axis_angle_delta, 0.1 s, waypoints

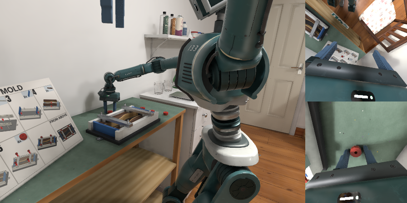R 513 -388 854, 0 0 -100, 99 -12 0, 44. L 332 252 1308, 0 0 -100, 0 100 0, 110. Base. Camera 223 721 1262, 3 -96 -28, -100 -4 4

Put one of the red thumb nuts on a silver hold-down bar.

right position: 0.0 0.0 0.1; rotation: -0.23 0.16 -0.96 0.8; gripper: 0.4
left position: 0.0 0.0 0.0
base: 0.0 0.0 0.0
